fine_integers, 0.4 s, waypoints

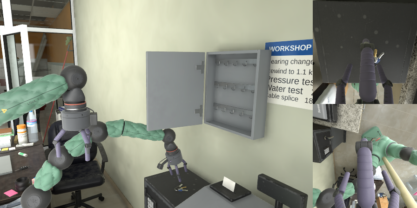R 338 61 376, 0 0 -100, 0 -100 0, 102. L 568 612 61, 21 21 -95, 94 -29 14, 79. Camera 758 -539 670, -26 95 -18, 96 27 0
33762,6104,37572,31398,-5,-17,10195,56800,61208,6115,-24485,-18399,-4668,7948

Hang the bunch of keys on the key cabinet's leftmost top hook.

33772,6104,37562,31393,2,-42,10197,57699,56370,3359,-28428,-13533,-40,7950
